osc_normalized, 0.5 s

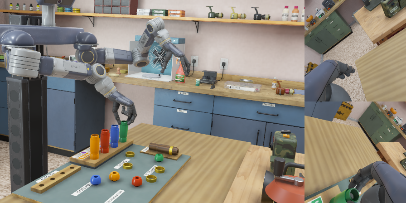R 475 -13 122, 6 2 -100, 77 64 6, 20, tips 13 27 123, 24 61 125, 6 64 125, -10 43 56, -22 42 51. L 559 275 316, 0 0 -100, -99 -17 1, 96, tips 15 12 123, 21 -106 124, 4 -106 125, -13 -107 122, -28 -104 102. Base. Camera 1200 -1143 511, -46 86 -22, 88 48 6

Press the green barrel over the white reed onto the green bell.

[0.000, 0.000, 0.011, 0.000, 0.000, 0.000, 0.47, -0.022, -0.184, 0.054, 0.014, 0.095, 0.029, 0.003, 0.106, 0.039, 0.000, 0.000, 0.000, 0.000, 0.000, 0.000, 0.002, 0.001, -0.001, 0.000, 0.000, 0.000, -1.00, 0.000, 0.000, 0.000, 0.000, 0.000, 0.000, 0.000, 0.000, 0.000, 0.000, 0.000, 0.000, 0.000, 0.000, 0.000, 0.000, 0.000, 0.000]
